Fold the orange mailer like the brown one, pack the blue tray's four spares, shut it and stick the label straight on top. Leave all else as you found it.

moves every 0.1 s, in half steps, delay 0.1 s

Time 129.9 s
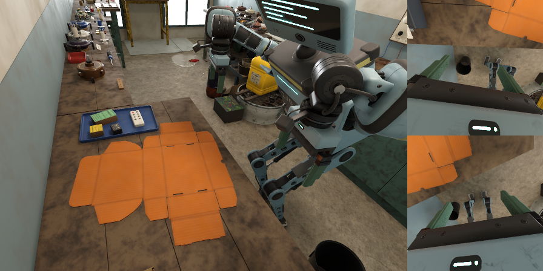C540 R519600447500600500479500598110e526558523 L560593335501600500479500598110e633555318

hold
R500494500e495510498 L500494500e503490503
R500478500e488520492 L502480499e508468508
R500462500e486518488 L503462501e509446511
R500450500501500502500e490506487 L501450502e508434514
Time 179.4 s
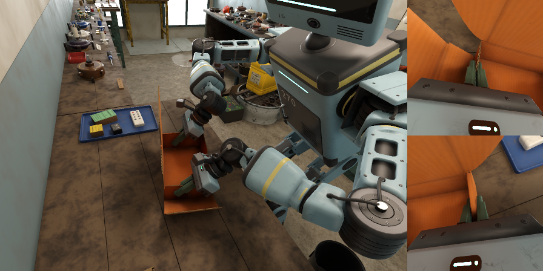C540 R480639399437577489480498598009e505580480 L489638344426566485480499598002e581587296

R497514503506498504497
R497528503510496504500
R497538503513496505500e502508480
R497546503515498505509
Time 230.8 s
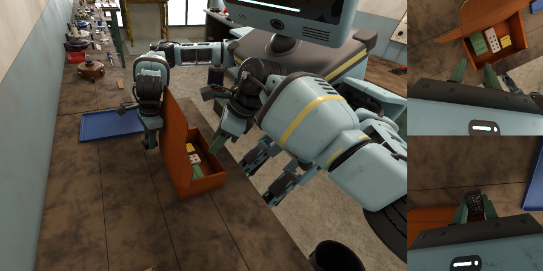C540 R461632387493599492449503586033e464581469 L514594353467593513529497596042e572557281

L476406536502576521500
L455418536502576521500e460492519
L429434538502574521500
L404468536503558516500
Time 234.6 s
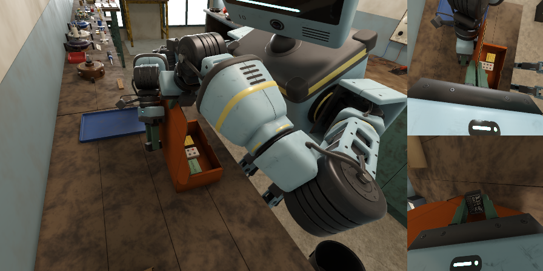C540 R468622372510585449449548571033e465589476 L485581374469582548591512539002e549563293

hold
R498490510509500496500
R490494522520502500500 L499534498
R484498535531502506500 L500536500
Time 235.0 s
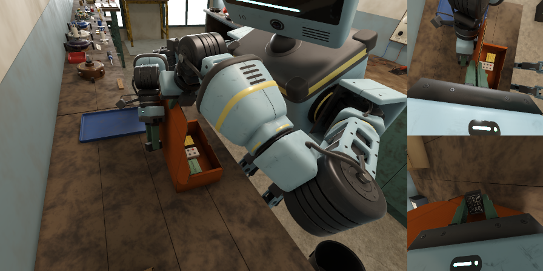C540 R468622373510586449449548571033e465588476 L485582374469582548591512539002e549563293

R479498543539504510500 L498536501
R479496548541504511500
R480492550541504511500 L496538502
R480490550543504510500
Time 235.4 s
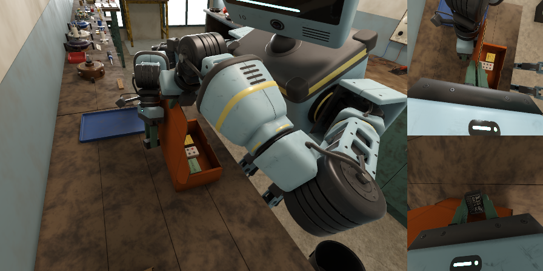C540 R464624381500595469447526581033e464583474 L485581374469582548591512539002e549563293

R480486550543504510500 L496540502
R482482545541504509500e498456475
R488480529528504504500 L497540503
R497480512
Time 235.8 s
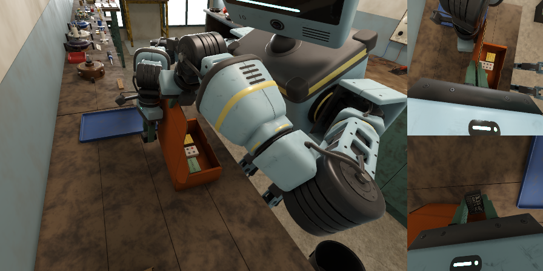C540 R460625390489599493449500586033e463577471 L485581374469582548591512539002e549563293

hold
hold
R516482471485498485500
R529476445461494475500
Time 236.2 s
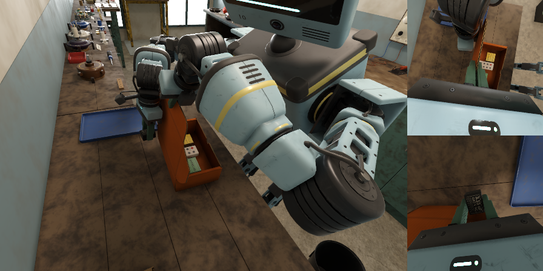C540 R459625390488599494449499586033e463578471 L485581374469582548591512539002e549563293

R535468429450494469500
R534458427446494469500
R536448431446494469500e505536517
R529450446458496472500e505526511
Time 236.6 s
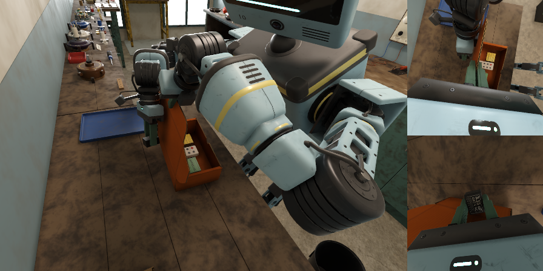C540 R466621375507589454447542574033e465588476 L484581374469582547591512539002e548563293

R504478494498500490500e498492496
R480510545542506508500e492456482
R466520573567508520500e490436472
R463512583572508522500e492432460
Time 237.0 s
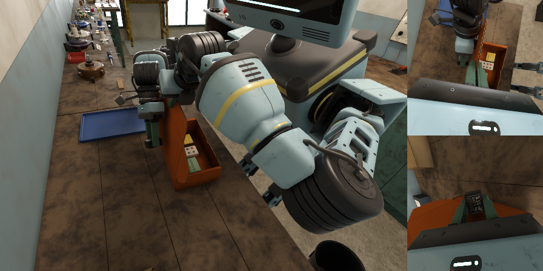C540 R466621376507589455448542575033e464584476 L485581375469583547591512539002e548563294

R460500586572508522500e495436457
R466490575562508517500e498446464
R494486516520502500500 L499538503
R520502455475496482500
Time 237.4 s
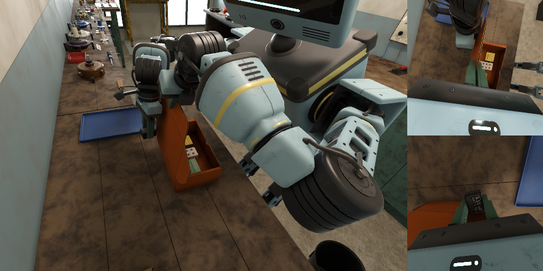C540 R460620391490599493449501586033e463575471 L485582376470584545591512539002e547562295

R533496423450494473500
R534484421443494472500
R533470423441494473500
R527466436449496478500e506540519
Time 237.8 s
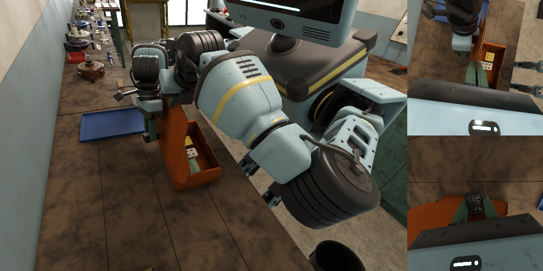C540 R466618378506592462448535578033e464583474 L485582376470584545591512539002e547562294

R505494485491500495500e500500504
R481526536537504515500
R465534562558506525500
R462528570563506526500
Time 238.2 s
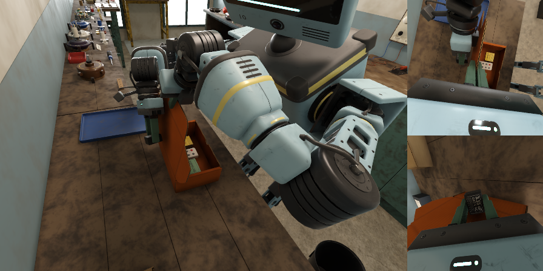C540 R467617377508590458449540576033e464582474 L485582376470584545591512539002e547562294

R461518573560508525500
R465510567555508522500
R478504542537504515500
R491502515
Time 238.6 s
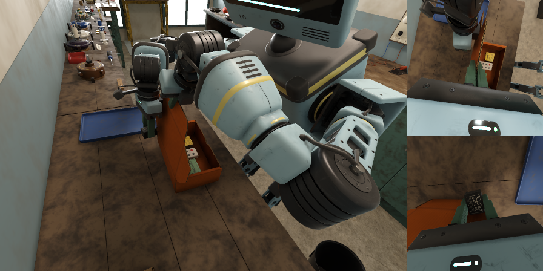C540 R460620391492600495449500586033e463575470 L485582376470584545591512539002e547562294

hold
hold
R490494513503502501500 L495524498499500498500
R484486529e500486530 L494518507497500497500
